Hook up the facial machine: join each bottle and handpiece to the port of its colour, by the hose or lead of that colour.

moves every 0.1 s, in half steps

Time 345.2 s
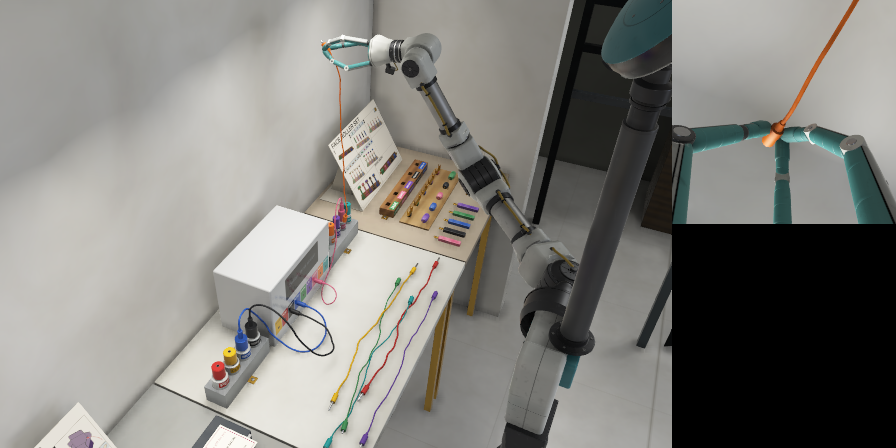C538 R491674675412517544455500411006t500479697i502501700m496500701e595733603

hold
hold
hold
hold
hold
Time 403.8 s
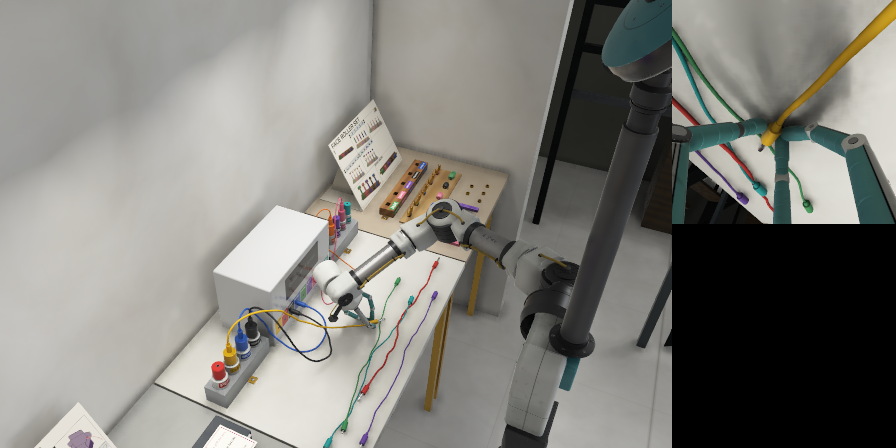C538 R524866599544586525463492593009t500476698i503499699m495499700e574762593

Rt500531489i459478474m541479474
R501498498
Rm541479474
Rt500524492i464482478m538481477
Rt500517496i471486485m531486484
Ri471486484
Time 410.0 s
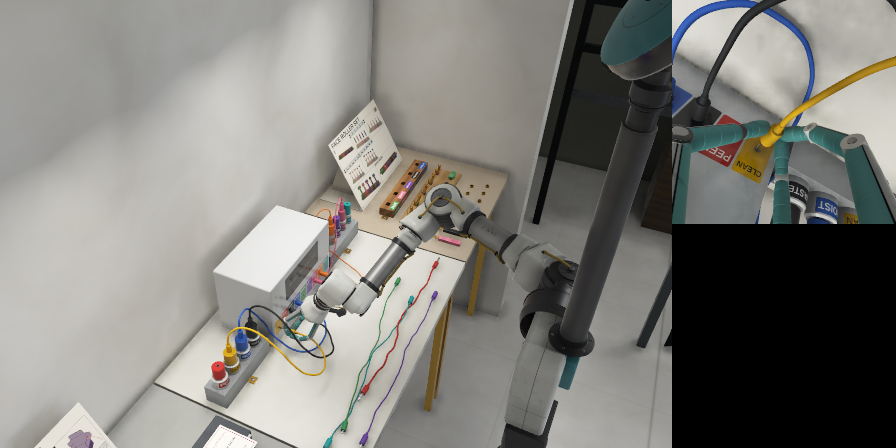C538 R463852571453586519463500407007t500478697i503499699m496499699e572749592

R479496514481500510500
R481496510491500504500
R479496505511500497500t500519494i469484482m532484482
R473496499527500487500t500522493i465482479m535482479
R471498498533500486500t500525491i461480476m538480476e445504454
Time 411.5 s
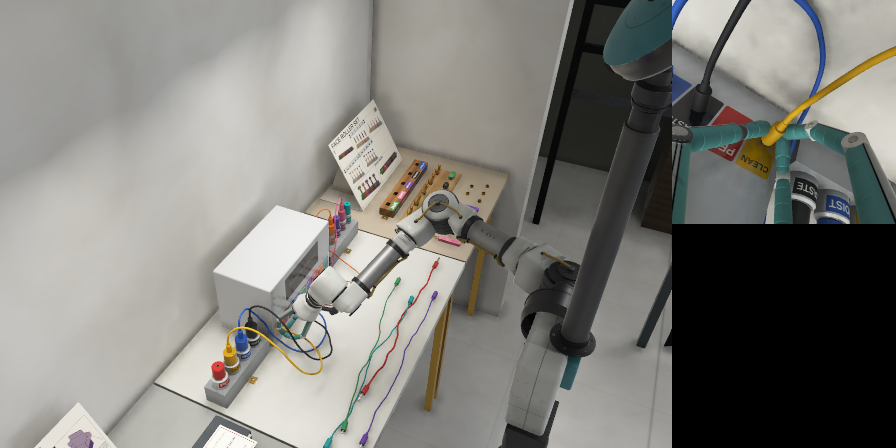C538 R459853573453586519462500407006t500478696i505499699m499499698e570753590

hold
hold
Rt500487500i504506500m492506501
hold
Rt500487500i504506500
Rt500493501
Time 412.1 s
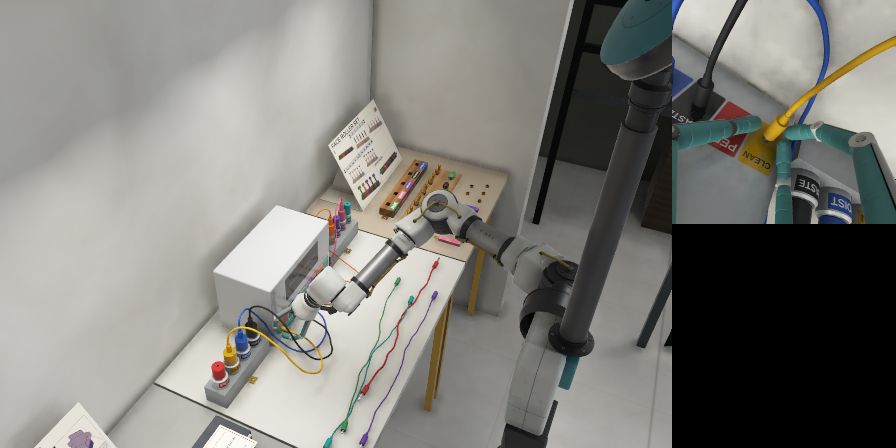C538 R457852573453586519463500407023t500466696i508504699m492505699e570753590

Rt500499502
R504496497t500501502
Rt500501502
hold
hold
Rt500502500i496498500m504498500
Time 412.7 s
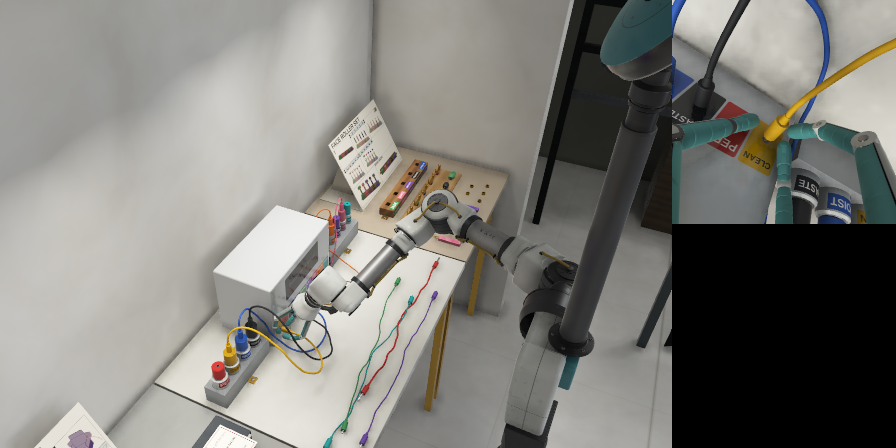C538 R458852573453586519463500407025t500464699i510505699m491505699e570753591

hold
Rt500502500m503498500
hold
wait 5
R516496491500506500500
R531496485500510500500
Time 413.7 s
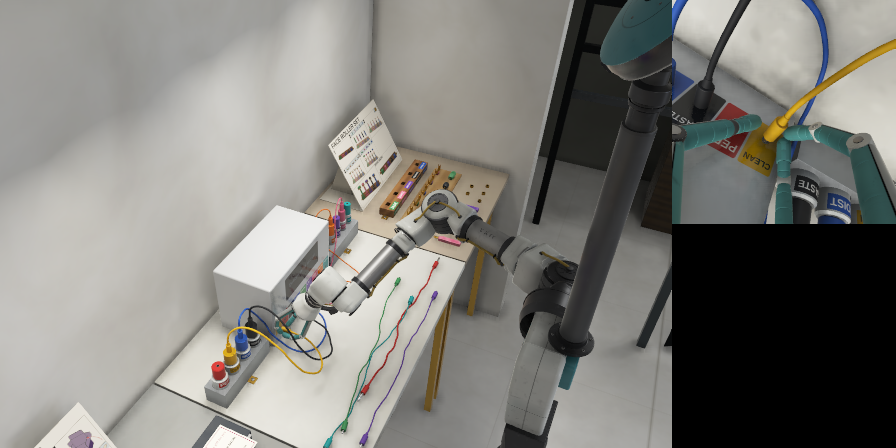C538 R459852573453586520462500408019t500467699i506503699m494503700e570753591

R543496484501514498500
R542498489501514498500
R532498492
hold
hold
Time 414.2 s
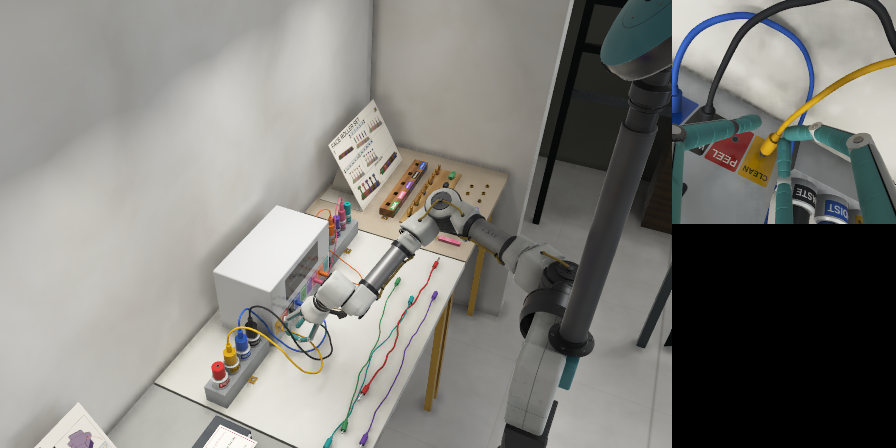C538 R465852572455586523455501410019t500467699i506503699m494503700e573753593

hold
hold
Rt500512500
Rt500508502
Rt500508502
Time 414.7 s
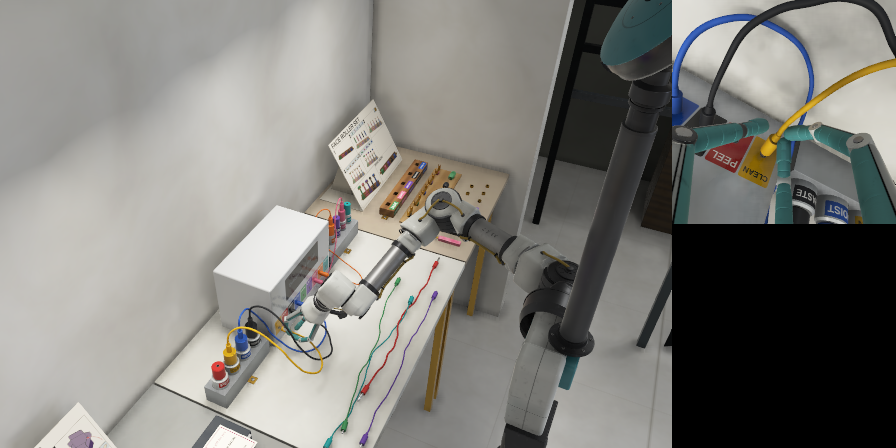C538 R465852572455586523455501410013t500475701i506503699m494503700e573753593

Rt500510501
Rt500513499
Rt500514498
hold
Rt500513498
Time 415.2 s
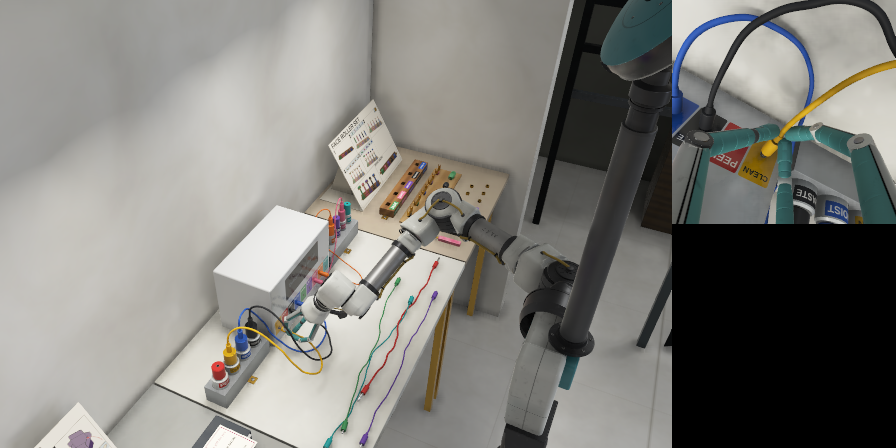C538 R465852572455586523455501410005t500489701i506505700m494505700e573753593

Rt500515496m501497499
Rt500517495m501495499
Rt500519493m501492499
Rm502490498
Rm502487498
hold
R497498496t500503498m500496499
R491498500t500505497m500493499
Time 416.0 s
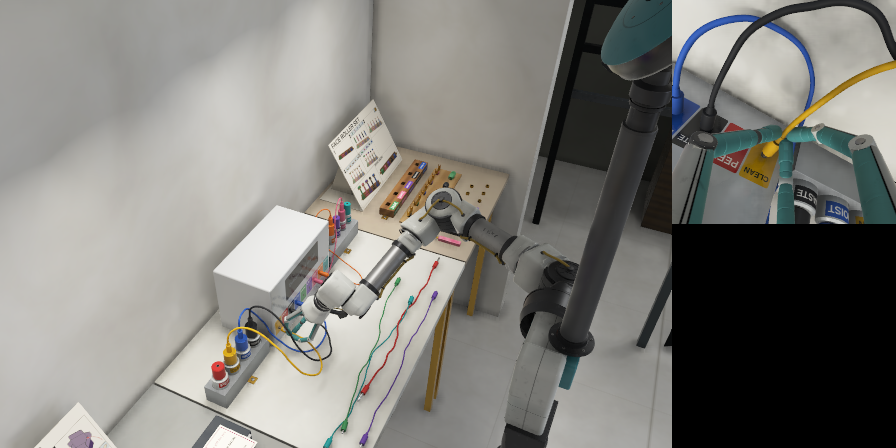C538 R465852572455586523455501410005t500490701i506506700m494505700e573753593

R485498503t500507495m500491498
R480496507t500511494m500490498
R477496508t500515493m498489498
R476496510t500519494m496488500e489496492
R475498512
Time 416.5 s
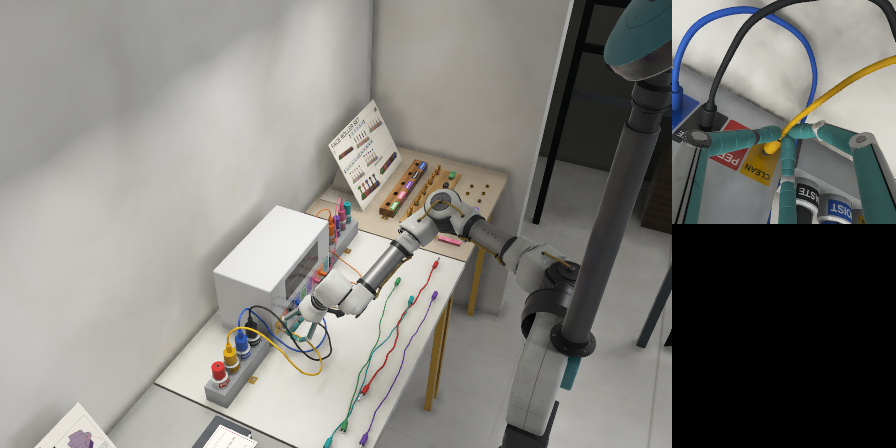C538 R464852573456587523455501410005t500491699i510506701m501505697e572753592

R474498511t500504502m492497504
R468500512t500506502m485495505
R464500512t500509502m478493506
R460500515t500513499m472492506
R460500515501500503500t500516496m468494506
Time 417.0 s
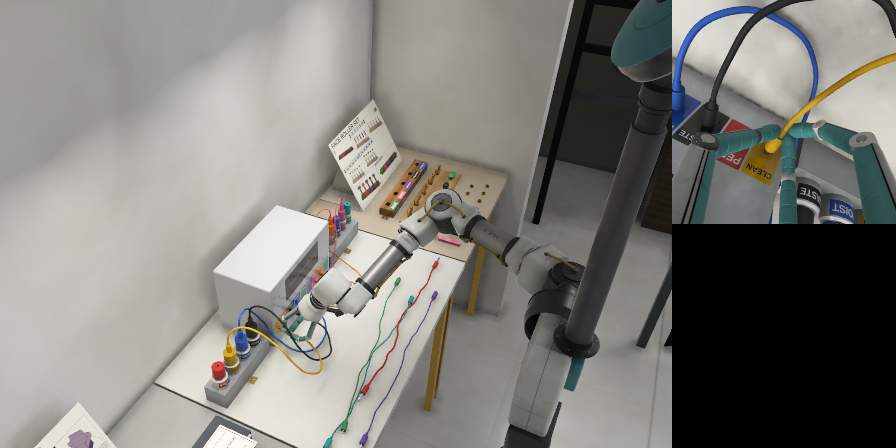C538 R463852573457587523455501411006t500490703i511506701m501506698e570752590

Rt500519492m465496506
R472502510
R483502507
R486500504
R489500503t500502498m492494502
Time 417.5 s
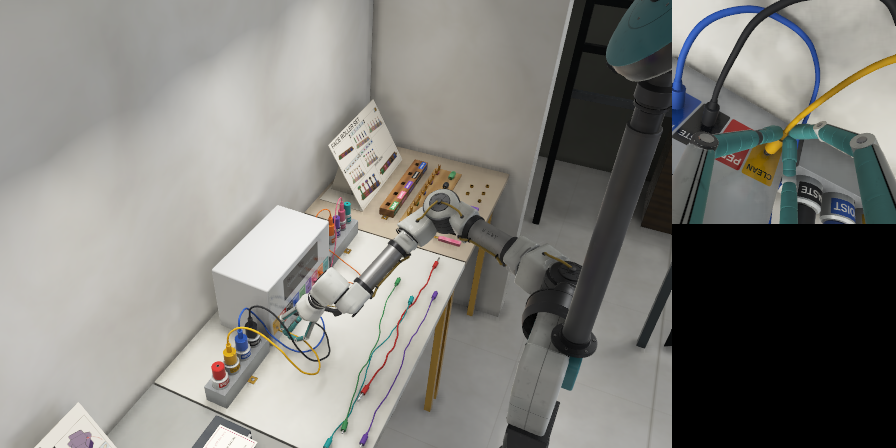C538 R462852573456587522455501411005t500492701i510507701m499507698e570752590

Rt500503497m488490503
Rt500505496m483487503
Rt500509496m479488505
Rt500514496m476490505
Rt500517496m472492506
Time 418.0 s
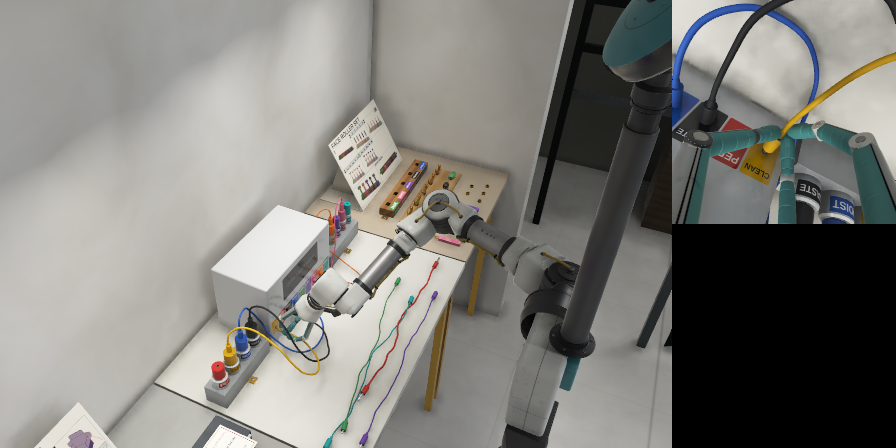C538 R461852573456587522456500410004t500491699i509506701m499505699e570752591

hold
hold
Rt500485499m498498500
Rt500490497
Rt500491496
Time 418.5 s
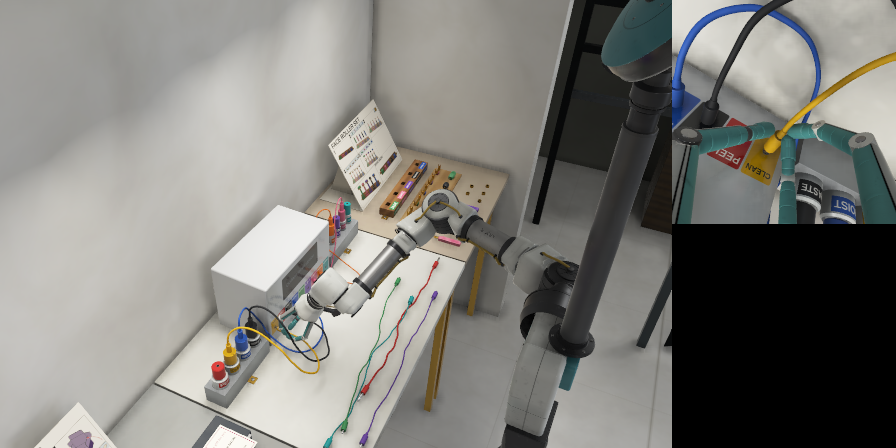C538 R461852573455587522456500410010t500482698i510505701m500505698e570753591

Rt500483500
Rt500484502m496500502
Rt500489503m495501503
Rt500498501m494502504
Rm493502504
Rt500501500
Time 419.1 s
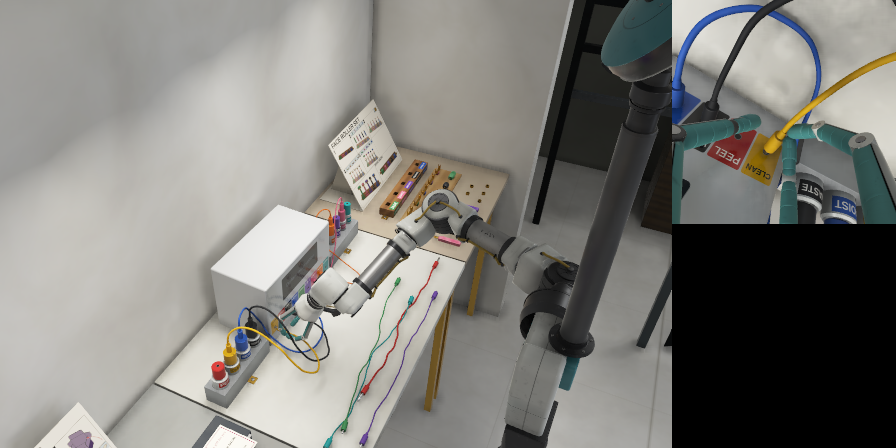C538 R461852573455587522455500410023t500466699i509506701m498508701e570753591

Ri496497499m495498501
Ri493495498m500495498
Ri491493497m505492494
Ri490492496m508492493
Ri490492495m512492492
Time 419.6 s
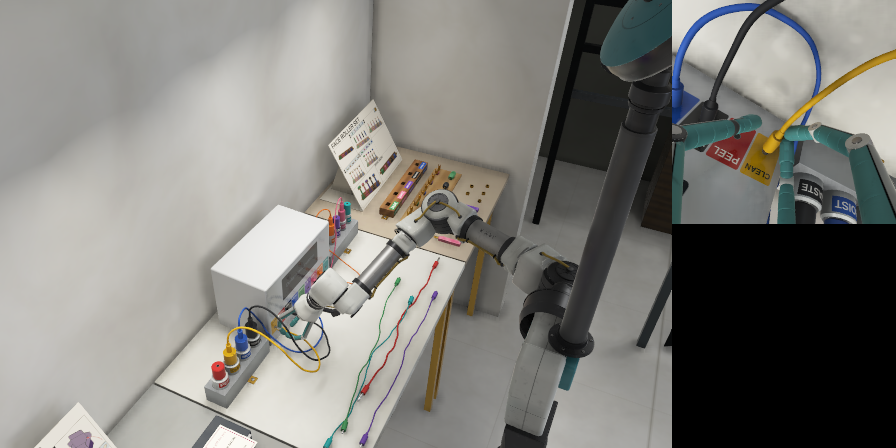C538 R460852573455587522455500410018t500467699i506503700m496506698e570753591

R503498504m513493494
Ri492496497m504498500
R507498499502506501500t500501500i497500499m499500502
R512500495502510501500i498501499m497499502
R511500492t500501500i499500499m497498501
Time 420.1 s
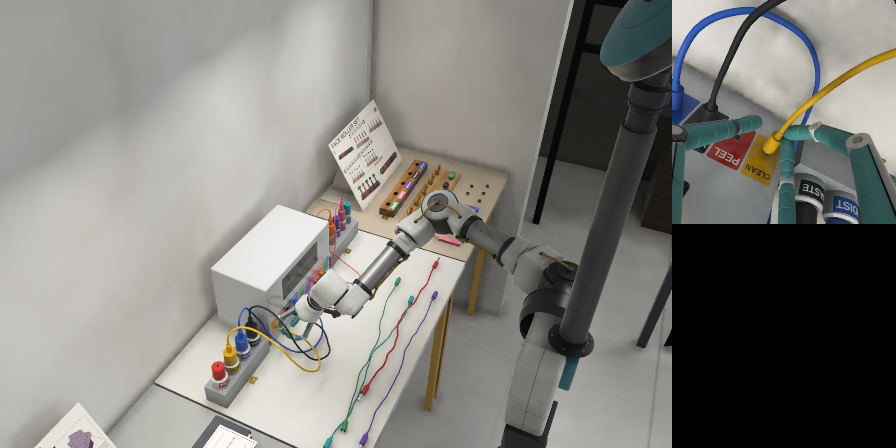C538 R461852573456586524453500412018t500468699i506503700m496506699e570753591

R508500493500506500500t500501500
R505498496i499500500m498496501
Rm499495501
Rm499494500
Rm500493499
Rt500514500m498496499
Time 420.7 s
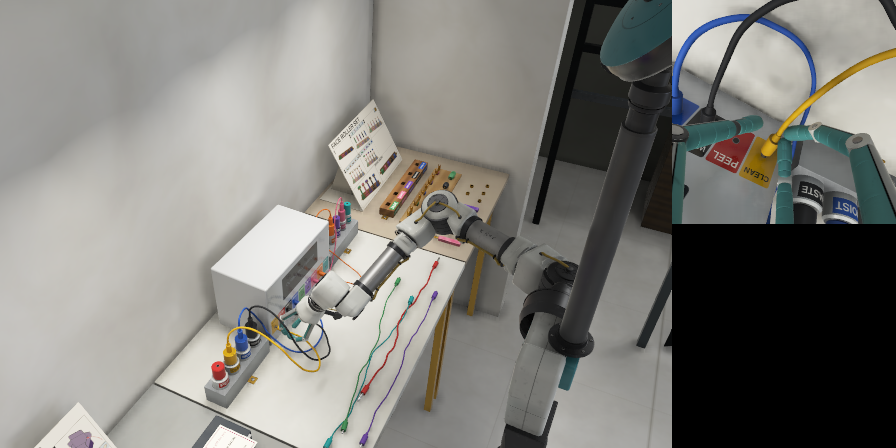C538 R462852572456586524451500413017t500469699i506503700m494504700e570753591

Rt500514502m500496499
Rt500514501m500496498
Rt500514499m501495498
Rm501495498
Rt500512498
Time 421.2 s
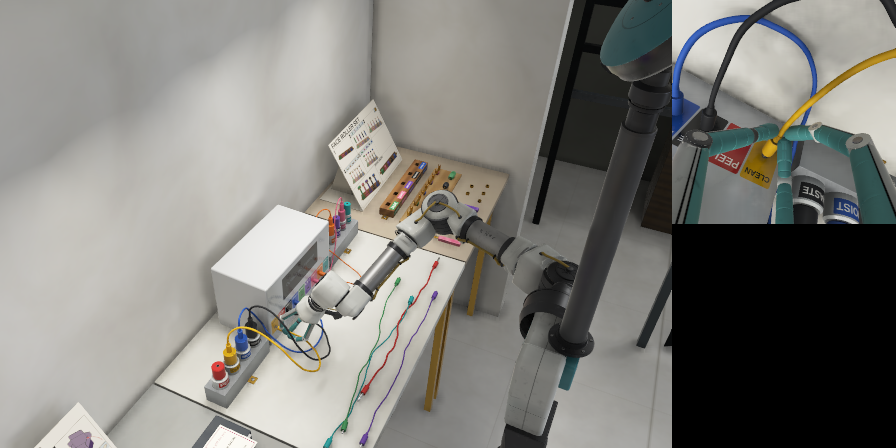C538 R462852573456586525451500413004t500488701i506504700m495504699e570753591

Rt500516496m499494500
Rt500520495m499493501
Rt500522492m498491501
Rt500523490m498488500
Rm497484499
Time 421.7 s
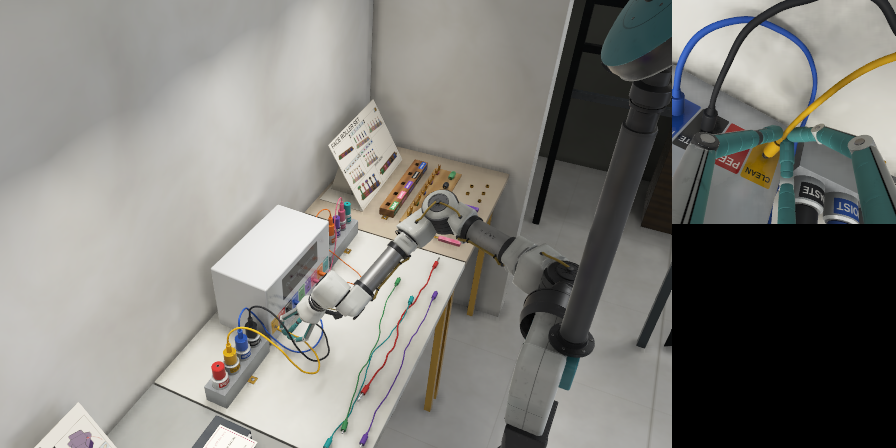C538 R462852573456586525451500413004t500492701i506507700m495507700e570753591

hold
hold
R490498501
R483498507
R479498509
R475498512t500502497m498494499
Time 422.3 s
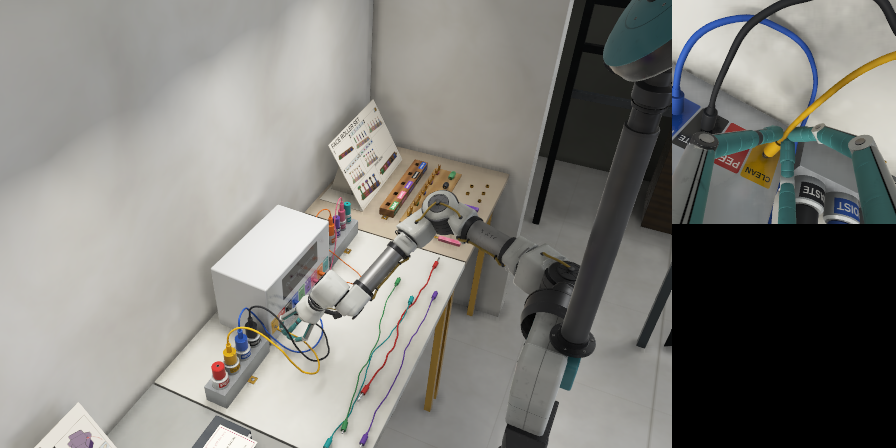C538 R462852573456587524451500413004t500493700i507507700m497507700e570753590

R471498512t500503497m495490499
R470500513t500504497i498495499m491487500
R473498513t500509497i495497498m483486502
R469498515t500514497m478489505
R465498518t500516498m475490506
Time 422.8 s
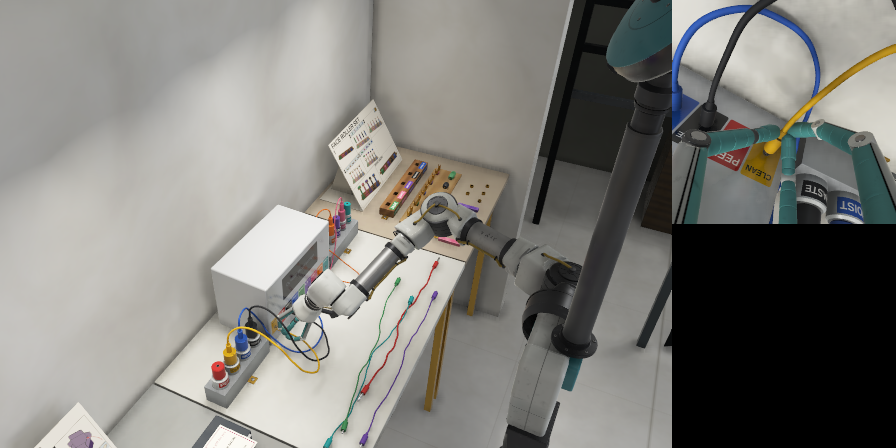C538 R460852573457587524451500413005t500489699i510504701m502505696e568754589

R460498519
R455498521t500505500m490497504
R451498524t500508498i495498498m483495505e483502486
Rt500511496m478492506
R476500510t500516495m474491506
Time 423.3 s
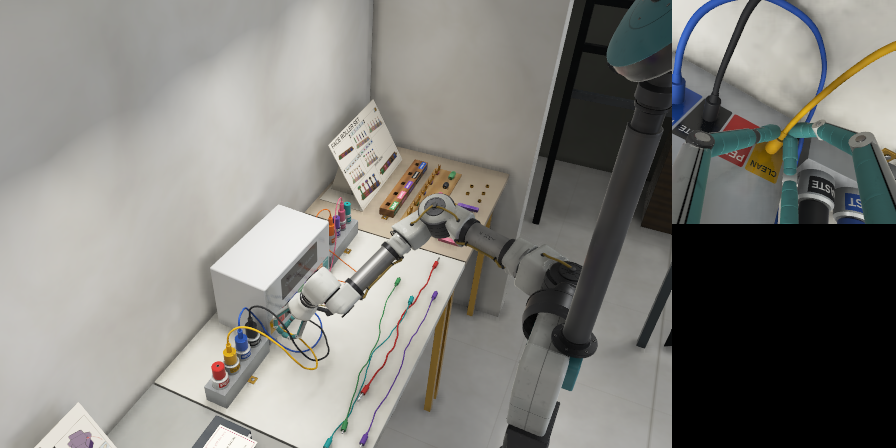C538 R457852575458587524451500413007t500490700i510505701m501507698e566754587

R491500504t500519494m471492506
R508500498t500521493m468494506
R512500495
hold
hold
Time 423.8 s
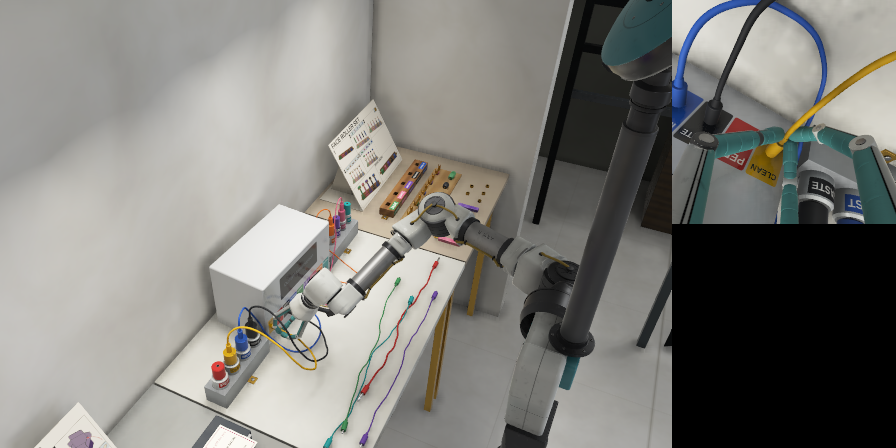C538 R457852575456587525452500413005t500494700i507508701m496510700e568754589

Rt500499500m497487500
Rt500498500m496481499
Rt500498499m497478498
Rt500504498m497478497
Rt500509497m497479496
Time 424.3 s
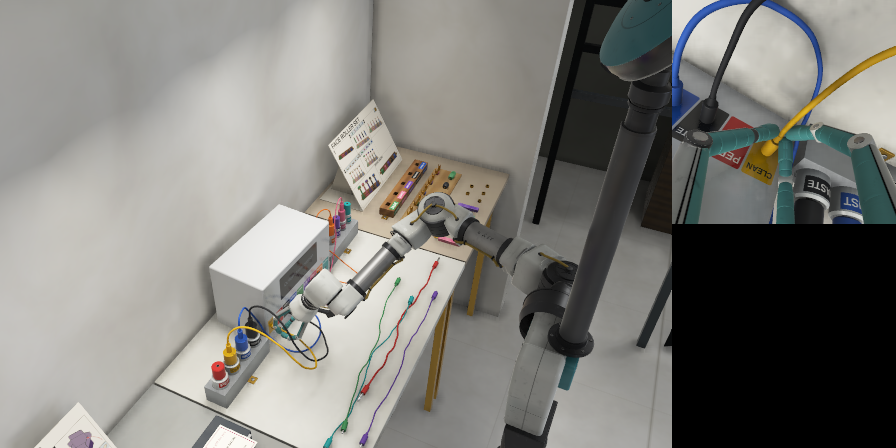C538 R457852574456586524452500412005t500488700i507504700m496504700e568754589

Rt500491499m496479495
Rt500489498
Rt500490497m495481495
Rt500483500m496485495
Rt500489501m497489496
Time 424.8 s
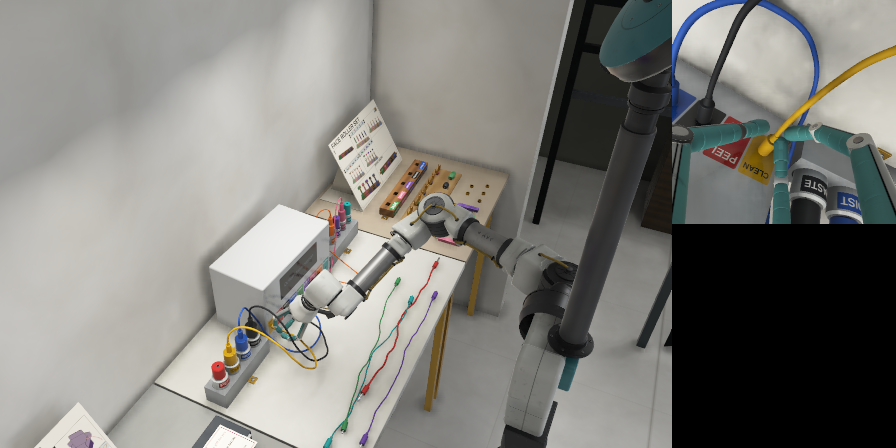C538 R457852573456587524452500412014t500473698i506503699m493500698e568754589

Rt500494502m498491498
Rm499492500
Rt500501501m500493502
Rm501493503
Rm501493503
